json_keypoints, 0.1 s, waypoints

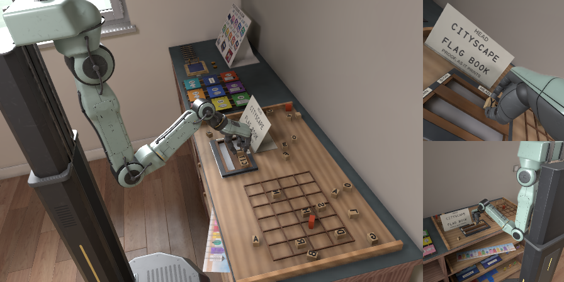R 513 130 895, 0 0 -100, 100 -1 0, 12, tips 20 34 149, 21 76 150, 8 54 76, -13 51 67. Base. Camera 280 -1024 1802, 9 81 -58, 98 -19 -12
{"arm": {"points": [512.6, 130.0, 1014.9, 496.8, 130.6, 894.9, 528.6, 130.3, 894.9], "thumb": [19.6, 34.1, 148.6], "index": [20.7, 76.1, 149.9], "middle": [8.3, 53.9, 76.0], "ring": [-13.5, 51.3, 67.4]}, "base": [0.0, 0.0, 0.000]}

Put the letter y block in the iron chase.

{"arm": {"points": [512.2, 127.6, 1005.7, 502.5, 128.1, 885.7, 522.5, 128.0, 885.8], "thumb": [20.6, 44.9, 146.2], "index": [22.0, 65.2, 146.9], "middle": [8.2, 53.5, 76.2], "ring": [-13.4, 50.9, 67.6]}}
